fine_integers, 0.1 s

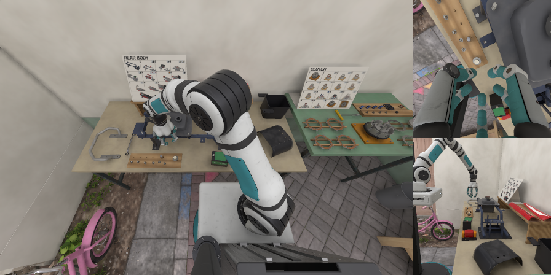R 439 410 234, 0 0 -100, 18 -98 0, 47, tips 0 -31 146, 29 -10 146, 18 25 146, -19 26 146, -29 -9 146. Base. Head 0 57. Camera 11 189 906, 54 0 -84, 0 -100 0
43913,41044,23360,31269,2822,51,4672,0,-3050,14578,2904,-953,14571,1839,2517,14560,-1906,2620,14580,-2870,-906,14575,0,0,0,13,9957

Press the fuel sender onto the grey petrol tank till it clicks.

42183,40620,17461,31124,4028,25,5055,0,-3313,14642,3106,-993,14710,1984,2696,14703,-1960,2688,14654,-3170,-978,14617,9,17,1,8,9959
